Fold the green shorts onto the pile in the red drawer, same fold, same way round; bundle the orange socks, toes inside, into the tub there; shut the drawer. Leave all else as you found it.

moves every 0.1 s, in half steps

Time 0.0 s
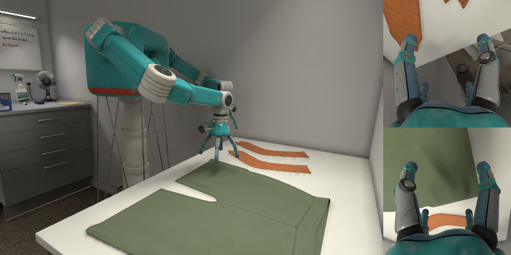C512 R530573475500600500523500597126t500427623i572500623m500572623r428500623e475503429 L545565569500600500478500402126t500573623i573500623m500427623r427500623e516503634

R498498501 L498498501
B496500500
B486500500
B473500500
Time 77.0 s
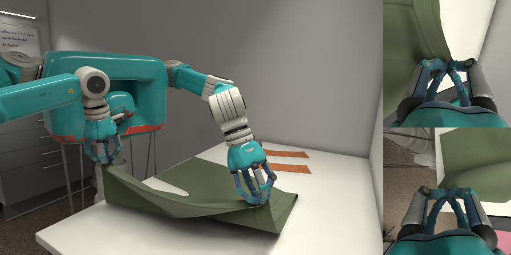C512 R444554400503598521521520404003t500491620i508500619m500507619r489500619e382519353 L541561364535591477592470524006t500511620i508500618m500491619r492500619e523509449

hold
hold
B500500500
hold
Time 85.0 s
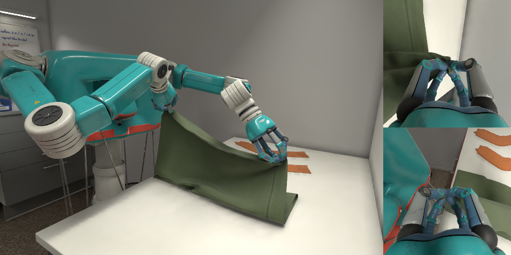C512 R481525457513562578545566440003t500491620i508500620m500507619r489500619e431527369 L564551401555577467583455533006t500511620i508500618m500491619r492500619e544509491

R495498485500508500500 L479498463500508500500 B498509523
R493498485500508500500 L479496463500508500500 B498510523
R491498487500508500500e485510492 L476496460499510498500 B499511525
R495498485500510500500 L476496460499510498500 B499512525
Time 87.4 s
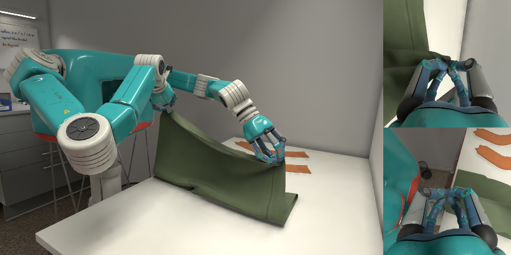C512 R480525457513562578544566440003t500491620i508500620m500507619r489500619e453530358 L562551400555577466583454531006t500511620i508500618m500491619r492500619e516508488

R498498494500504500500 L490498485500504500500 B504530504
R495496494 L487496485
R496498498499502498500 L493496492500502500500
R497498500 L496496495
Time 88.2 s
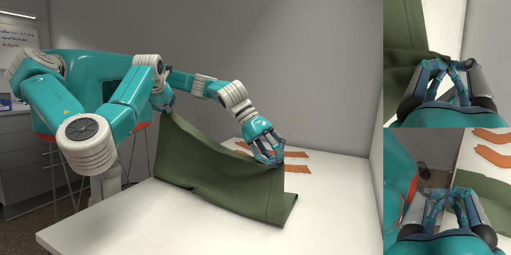C512 R480525456515562577543566438003t500491620i508500620m500507619r489500619e452530357 L560551398554576465584454530006t500511620i508500618m500491619r492500619e513508486

B500500500
hold
hold
R499498496500502500500 L492498488500502500500
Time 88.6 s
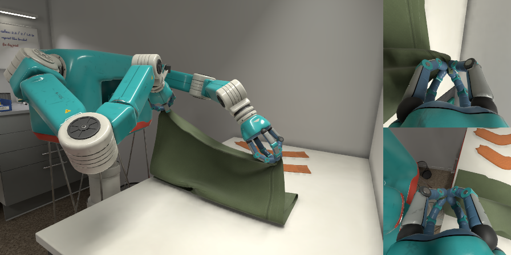C512 R479525458515562577544566439003t500491620i508500620m500507619r489500619e453530358 L560551400555576465583454531006t500511620i508500618m500491619r492500619e512508488

R501500492 L495500485500502500500
R494496500 L493492498
R495496507 L501492510
R500498506500498500500 L506498510500498500500
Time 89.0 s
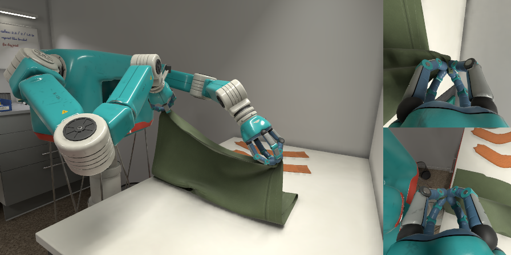C512 R479525456516562577543566438003t500491620i508500620m500507619r489500619e452531357 L560551397554576464584454529006t500511620i508500618m500491619r492500619e513507486

R501498502 L504500505
hold
R497496503 L497496503
hold
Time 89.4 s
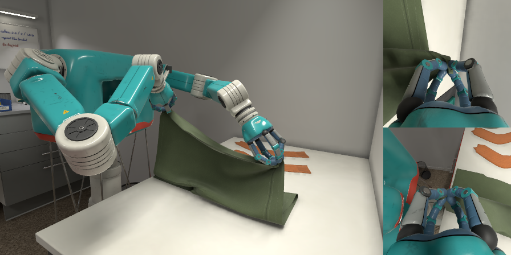C512 R480525456515562577543566438003t500491620i508500620m500507619r489500619e452530357 L560551397554576464584454529006t500511620i508500618m500491619r492500619e513508486

hold
L498496501
hold
hold
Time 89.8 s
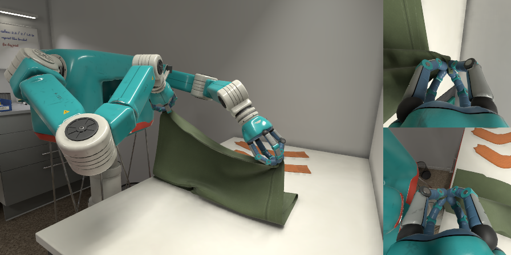C512 R480525456515562577543566438003t500491620i508500620m500507619r489500619e452530357 L560551397554576464584454529006t500511620i508500618m500491619r492500619e513508486

hold
hold
hold
hold
hold
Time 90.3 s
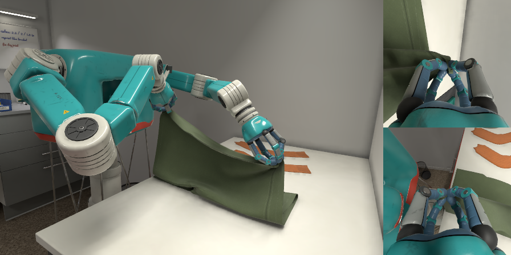C512 R480525456515562577543566438003t500491620i508500620m500507619r489500619e452530357 L560551397554576465584454529006t500511620i508500618m500491619r492500619e513508486

hold
hold
hold
R500498506 L500496503
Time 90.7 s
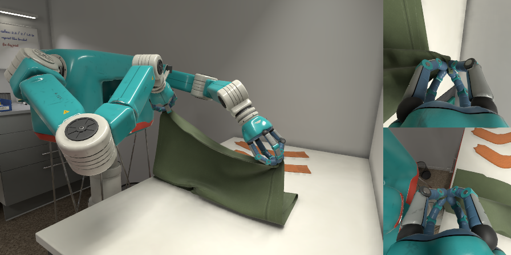C512 R480525456515562577543566438003t500491620i508500620m500507619r489500619e452530357 L560551397554576465584454529006t500511620i508500618m500491619r492500619e513508486

R505500512 L501498504
R508502519 L504498507
R512504526 L506498510
R517506535 L507498515
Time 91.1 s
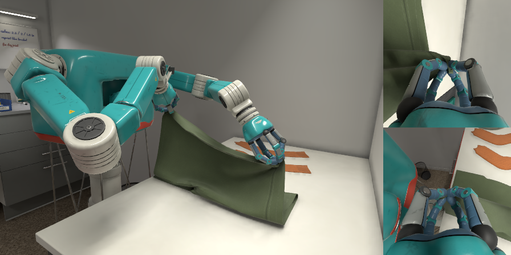C512 R482526460515562577543566438003t500491620i508500620m500507619r489500619e455531360 L561551399554576465584454529006t500511620i508500618m500491619r492500619e514508488

R522510541 L510500518498500501500
R525514547502500499500 L511502519
R527516550 L513504521
R527518550502498499500 L514506520
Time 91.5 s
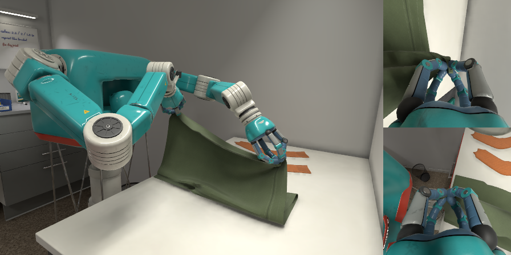C512 R488529470515561577543566439003t500491620i508500620m500507619r489500619e459532368 L564552403553577464584455530006t500511620i508500618m500491619r492500619e517509492

R524522550 L514508520498498501500
R523524546 L514508522
R522524544 L514508522
R522526544503500500500 L514510522
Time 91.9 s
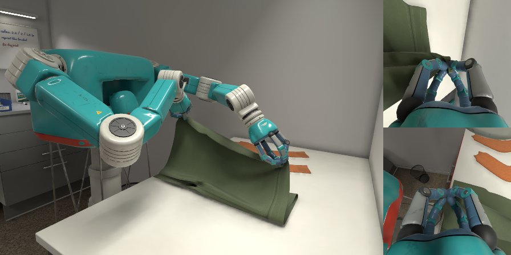C512 R494535480515561578544566439003t500491620i508500620m500507619r489500619e463534377 L568555407553577464584456531006t500511620i508500618m500491619r492500619e519511496

R521530543 L514514522498502501500
R521532540 L514518522
R521534540 L515518524
R520538538 L515522524
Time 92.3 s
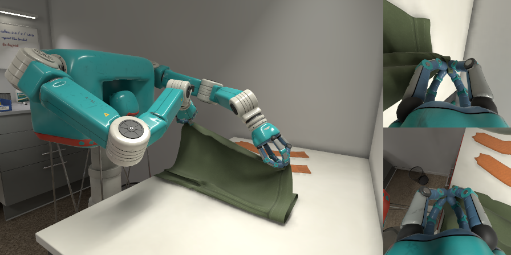C512 R499543489514560578544567440003t500491620i508500620m500507619r489500619e464536385 L571559412552577463585457530006t500511620i508500618m500491619r492500619e520513500

R517540535 L517524523497500500500
R516542534502500499500 L515526521
R515544532 L511526519
R512544529 L510526518
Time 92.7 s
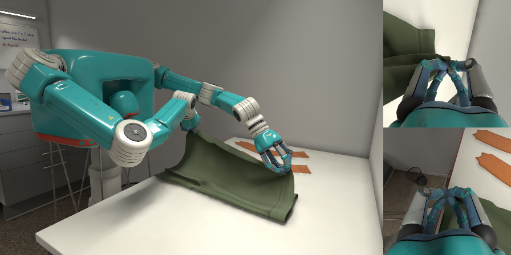C512 R503552496515560579544567441003t500491620i507500620m500507619r489500619e463540392 L574565417552577462585457530006t500511620i508500618m500491619r492500619e521517504

R509546526 L510526515
R510548523 L512526514498500501500
R510548523t500519486 L509528513
R508552525502500499500e493514522 L508530512
